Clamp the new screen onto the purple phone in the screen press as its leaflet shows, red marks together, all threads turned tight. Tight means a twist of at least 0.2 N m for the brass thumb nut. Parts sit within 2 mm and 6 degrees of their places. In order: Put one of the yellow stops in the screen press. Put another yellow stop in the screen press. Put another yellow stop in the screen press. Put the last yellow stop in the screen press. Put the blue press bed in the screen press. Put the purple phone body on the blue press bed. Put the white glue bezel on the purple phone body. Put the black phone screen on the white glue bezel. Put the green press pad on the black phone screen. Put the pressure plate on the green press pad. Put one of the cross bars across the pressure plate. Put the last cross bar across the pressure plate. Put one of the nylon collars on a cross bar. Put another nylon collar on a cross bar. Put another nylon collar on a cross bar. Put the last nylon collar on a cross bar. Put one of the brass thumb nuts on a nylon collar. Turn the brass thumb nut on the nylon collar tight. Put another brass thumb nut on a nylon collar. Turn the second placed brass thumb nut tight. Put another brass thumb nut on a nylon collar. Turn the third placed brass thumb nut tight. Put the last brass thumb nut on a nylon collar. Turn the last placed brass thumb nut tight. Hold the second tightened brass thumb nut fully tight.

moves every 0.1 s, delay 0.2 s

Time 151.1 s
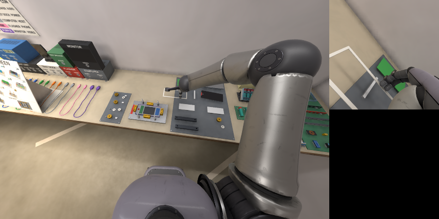C558 R521627358500600501515499599052t511508604i520571605m505573605r492535547e551531291 E502558

R441498467
R440498466
R441500467
R442502467
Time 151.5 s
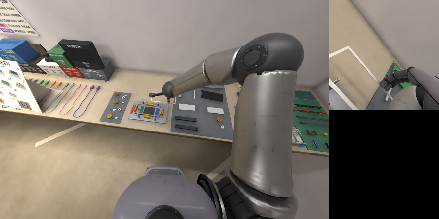C558 R503626348500600501515499599052t511508604i520571605m505573605r492536547e542529290 E502558

R450509472
R463517479
R478519487
R490514494
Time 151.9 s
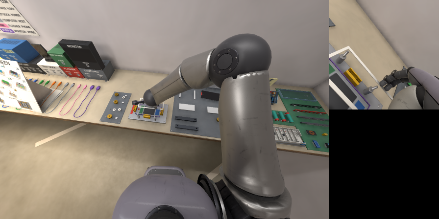C558 R486627339501600501515499599052t511508604i520571605m505573605r492536547e530529290 E502558

R496507498
R499502499
hold
hold
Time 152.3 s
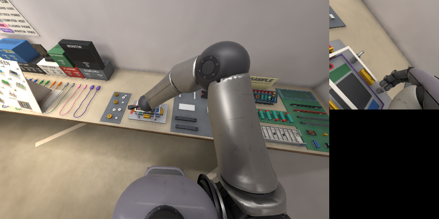C558 R482632337500600501515499599052t511508604i520571605m505573605r492536547e524532291 E502558

hold
hold
hold
R501500500
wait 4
R499501499500502499500
R498503499500504497500
R498510499500504496500
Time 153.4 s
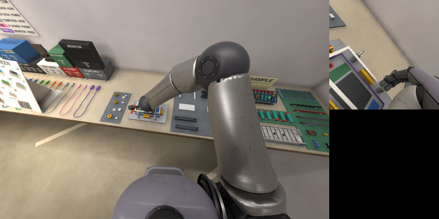C558 R482632337500600501515499599052t511508604i520571605m505573605r492536547e525532292 E502558

R498516499500502496500e494516508
R499518499e499519511
R499517499500500498500e503519511
R500512500
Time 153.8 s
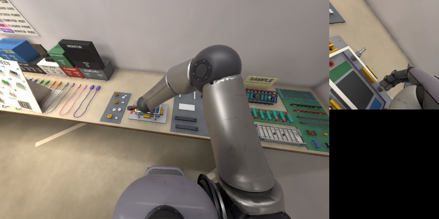C558 R482634337504600500518499598052t511508604i520571605m505573605r492536547e522534292 E502558

R500508500
R499504500
hold
hold
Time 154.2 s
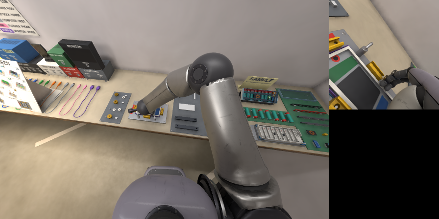C558 R482639337505600500519499598052t511508604i520571605m505573605r492536547e523539295 E502558

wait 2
Rt502519498i499491500m500490499r500500501
Rt502509500i500497500m500496499r500499504
Rt501497500i500504500m500502500r500497506
Rt501493500i500506500m500504500r500497506
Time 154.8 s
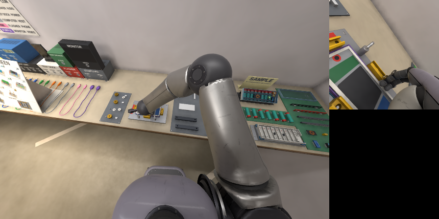C558 R482639337505600500518499598052t511508605i520571605m505574606r492535547e522540295 E502558

Rt501492500i500507500m500505500r500500505
Ri500507500m500503500
Rr500501502
Rt500500499
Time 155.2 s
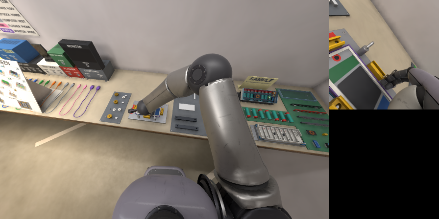C558 R482639337505600500519499598062t512502605i520577606m506578605r492533554e522540295 E502558

hold
Ri501501499
Rt500500501i501500499
Rt500500501
Ri501500500
Ri501500500
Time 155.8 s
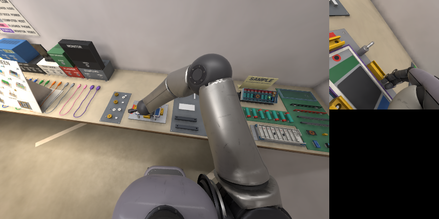C558 R482639337505600500519499598065t513501604i520579605m506578605r492534555e522540295 E502558

R500497499t500502500i500497501m500498500
R502486500t500504500i500495501
R507473501t500511500i500492500m500494499r500500498
R523469506t501518499i499489500m500491499
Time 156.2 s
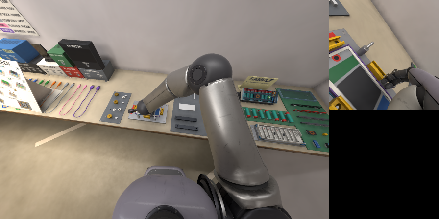C558 R482639337505600500519499598062t513502605i520577605m506577605r492534555e522540295 E502558

R541473511500501500500t500498500i500502500m500501500r500500501
R556483515500502500500m500504501r500500501
R565492517
R569497518500502500500
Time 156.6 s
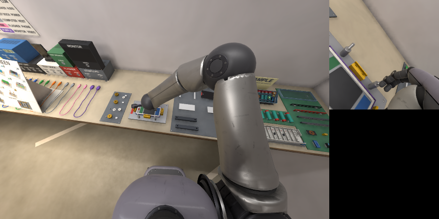C558 R490631339505600501519498598049t513511605i520572606m506573605r492534555e529533293 E502558

R571500518500502500500
R571500519500502500500
R572501518500502500500
R571501518500502501500
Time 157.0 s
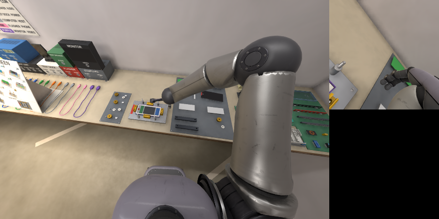C558 R511630345505600500521498598059t513504605i520575606m506576606r492534555e543530291 E502558

R572501518500502501500
R571500519500502501500e541506489
R571500519500502501500
R571500519500502501500
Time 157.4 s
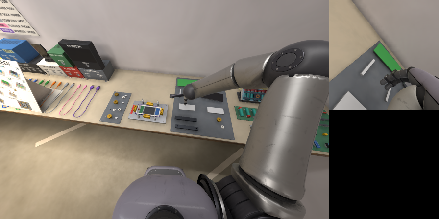C558 R534630351504600500523499597059t513504605i520575606m506576606r492534555e557530288 E502558

R571501518501502501500
R571501518501502502500
R570503518501502502500
R568506518e509514504
